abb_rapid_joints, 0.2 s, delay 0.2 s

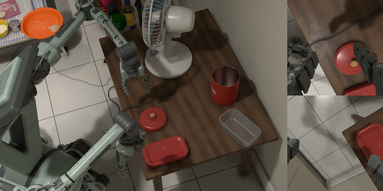R joints 99 3 -81 73 -84 102 -108, 547 95 191, 0 0 -100, 0 100 0, 116. L joints 56 91 -43 125 94 -100 -21, 387 404 129, 4 6 -100, 82 58 6, 66. Torso joints 46. Camera 1046 -505 1652, -33 48 -81, 88 47 -8
T_ROB_R: MoveAbsJ [99.5,3.1,-81.0,73.3,-83.6,101.7,-108.4], vmax, fine, tool0;
T_ROB_R: g_MoveTo 116.0;
T_ROB_L: MoveAbsJ [55.6,91.0,-43.0,125.0,93.8,-100.0,-20.5], vmax, fine, tool0;
T_ROB_L: g_MoveTo 66.2;
Set_torso [45.8];

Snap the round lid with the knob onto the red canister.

T_ROB_R: MoveAbsJ [99.5,3.1,-81.3,73.3,-83.4,101.5,-108.4], vmax, fine, tool0;
T_ROB_L: MoveAbsJ [75.8,82.1,-68.1,126.5,81.6,-100.5,-43.9], vmax, fine, tool0;
Set_torso [47.5];
